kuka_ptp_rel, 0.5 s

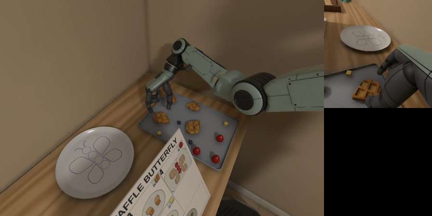R joints 1 38 54 43 -100 -62, 629 142 65, -39 12 -91, 28 96 0, 38, tips 20 16 149, 20 95 150, 8 52 88, -13 48 78. Torso joints 727. Base. Camera 217 390 593, 57 -36 -74, -52 -85 2

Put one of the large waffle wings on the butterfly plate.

PTP_REL {A1 0.16, A2 2.97, A3 -13.49, A4 0.57, A5 4.21, A6 -3.86}
GRIP(44.2)
SET_middle({middle_x 0.0, middle_y -1.0, middle_z 0.7})
SET_ring({ring_x 0.0, ring_y 0.0, ring_z 1.5})
